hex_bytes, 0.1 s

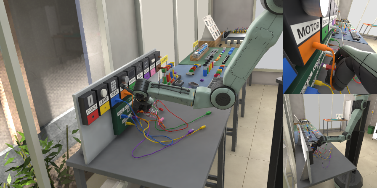R -75 600 1260, -40 89 21, 51 2 86, 2, tips 21 41 127, 24 70 131, 8 54 75, -13 51 67. Base. Camera 1550, -3 36 93, 100 8 0

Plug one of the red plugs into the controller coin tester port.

81E7FD8017E27FB80CFFF800800800800800800800800800800800800800800800
